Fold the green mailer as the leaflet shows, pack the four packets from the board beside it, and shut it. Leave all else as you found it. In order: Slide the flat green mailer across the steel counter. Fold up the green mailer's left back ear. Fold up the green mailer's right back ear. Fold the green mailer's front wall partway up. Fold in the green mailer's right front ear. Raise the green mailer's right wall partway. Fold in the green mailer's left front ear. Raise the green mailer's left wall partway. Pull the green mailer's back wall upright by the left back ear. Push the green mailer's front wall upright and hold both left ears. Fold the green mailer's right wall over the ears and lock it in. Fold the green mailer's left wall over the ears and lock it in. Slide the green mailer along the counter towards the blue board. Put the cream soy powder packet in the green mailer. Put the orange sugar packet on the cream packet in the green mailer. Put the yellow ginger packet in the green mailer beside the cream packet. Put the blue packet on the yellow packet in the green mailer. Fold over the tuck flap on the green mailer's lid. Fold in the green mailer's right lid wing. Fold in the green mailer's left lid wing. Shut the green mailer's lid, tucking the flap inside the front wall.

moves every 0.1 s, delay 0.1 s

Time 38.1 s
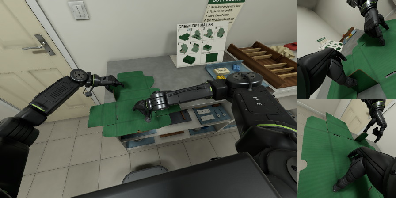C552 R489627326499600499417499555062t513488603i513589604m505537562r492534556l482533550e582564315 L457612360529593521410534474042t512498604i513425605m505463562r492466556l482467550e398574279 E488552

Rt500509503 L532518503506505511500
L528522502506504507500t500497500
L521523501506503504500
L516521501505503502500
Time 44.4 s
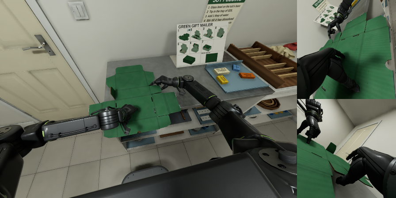C552 R511619372423564503436423503041t513503605i513576606m505537562r492534556l482533550e578591304 L477628323497599512444509417062t513511603i513410603m505463562r492466556l482467550e394578273 E488552

R492488499500499494500 L499505502485500497500
R485478499500497487500 L499506501
R479474497501496482500t500501500 L499506500494500499500i502504501
R476477496502496479500 Lt501496501
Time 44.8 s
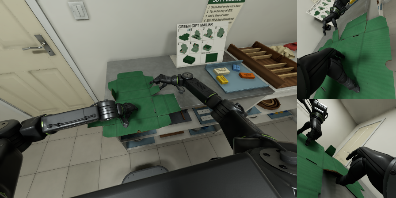C552 R507615371430572502428430501041t513502604i513576606m505537562r492534556l482533550e580588305 L477627324500600500444500417062t513511603i513410603m505463562r492466556l482467550e394575275 E488552

R475484495504496478500
R474488494505496478500 Lt500496501i501505502
R474492493506496478500t500503500 Li501506502
R473495493507497478500e493475516
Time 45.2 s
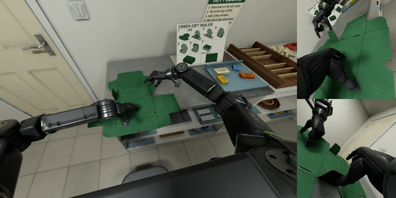C552 R500611370449586502414449495042t513502604i513576606m505537562r492534556l482533550e581581310 L477627324501600499444500417062t513511603i513410603m505463562r492466556l482467550e394575275 E488552

R471499492508497481500e489478516 Li501507502
R468502491509496483500 Lt500495501i501509502
R466507489510495486500 Li501510503
R466513489510495488500 Li502512503
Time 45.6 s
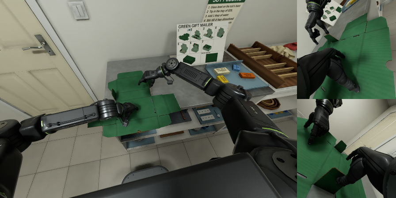C552 R491612367466594509406467488041t513503604i513576606m505537562r492534556l482533550e577575314 L477627324501600499444500417062t513511603i513410603m505463562r492466556l482467550e394575275 E488552

R469518490510496492500t500503500 Lt500495501i502513504
R473522491509496496500 Li502515504
R479523493507497499500
R485521495505497500500
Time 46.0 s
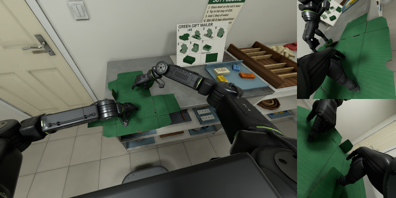C552 R484617365472595516405475482040t512504604i513576606m505537562r492534556l482533550e573575315 L477627324501600499444500417061t513510603i513410603m505463562r492466556l482467550e394575275 E488552

R491516496
R497506498502499501500t500504500i500499499 Lt499496500i501514503
R506484498502499501500i500497499
R515462497503499501500i500496500e521481501
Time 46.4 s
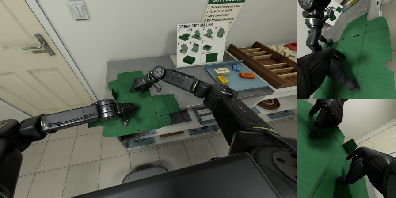C552 R481621364472594519405476479036t512507604i513574605m505537562r492534556l482533550e570578315 L477627324501600499445500417061t513510603i513411603m505463562r492466556l482467550e394575275 E488552

R528450497504499500500t501505500i500495500
R540449495506498501500t501516499i501484499m500500498r500500498l501500499 L500505499499501501500t499495501
R550458487509498502500t502525496i502476496m500500497l501500498 L502495504500506501500
R555467477511497503500t500496500i500503500m500500501r500500501l501500500 L504484510500512501500
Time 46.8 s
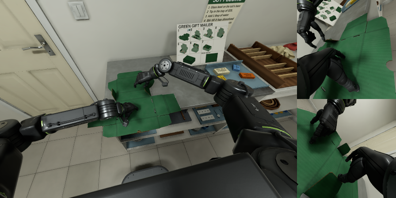C552 R491606363470592524406476476015t513520603i514559604m505537561r492534554l482533549e582571313 L477627324501600500443500418059t513509603i513412604m505463562r492466556l482467550e394575275 E488552

R554479463513496505500i499512501m500500502r500500501l500500501 L507481517501519501500i501512503e505477516
R550488452513496506500 L509483521501523501500t500502500i500504501e508476519
R544496442514496507500 L510490523501524500500t501504500i499491499e511479519
R538502437513496508500 L509498523501525499500i499488498
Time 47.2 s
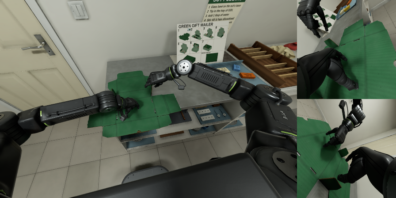C552 R505601353465587535408475470031t513509604i513570605m505537562r492534555l482533550e597569303 L479623329500600500429500429051t512507603i514423607m505463562r492466556l482467550e395570278 E488552

R531508433512496509500 L509507524501524499500t500502500i499490497
R525512431511495510500 L508516523501523499500t500501500
R518516430509494510500 L506522518501517499500
R511519430508493511500 L503524511501511499500
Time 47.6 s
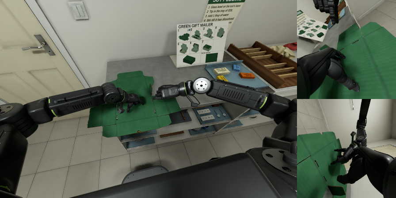C552 R515604331454577545413470462033t513508604i513571605m505537562r492534555l482533550e616564282 L482626337501600500413500451061t513511603i513412604m505463562r492466556l482467550e401567284 E488552

R503523431506492511500 L501518505
R497527433505492511500
R492532437505493510500 L499514501t497496501
R488536442506494508500 Lt497495502i501499500
